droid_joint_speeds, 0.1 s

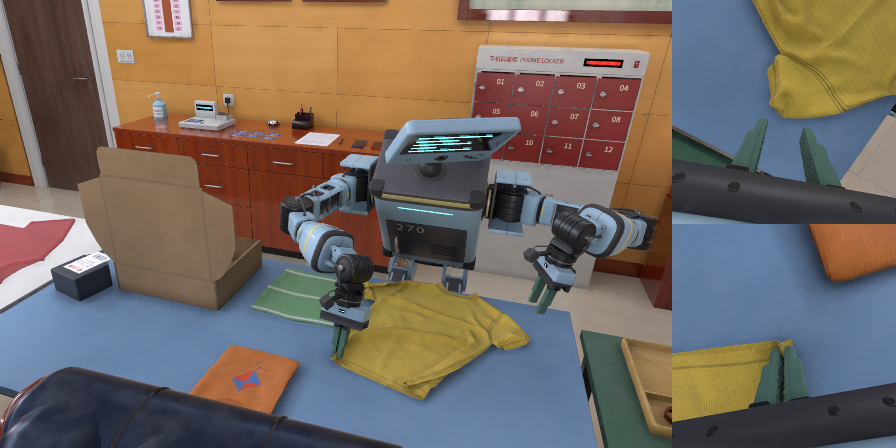R joints 128 20 -96 75 72 -76 67, 691 -117 780, 37 -6 -93, -15 -99 1, 4. L joints 130 72 -78 115 104 -93 -26, 465 330 877, 5 -20 -98, -95 -32 1, 38. Torso joints 255. Base. Camera 1572 163 1536, -87 -28 -41, -32 95 1

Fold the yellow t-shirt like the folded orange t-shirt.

[0.00, 0.00, 0.00, 0.00, 0.00, 0.00, 0.00, 0.96, -0.26, 0.13, -0.01, 0.00, 0.06, 0.34, -0.73, 0.68, 0.001, 0.000, 0.000, 0.00]
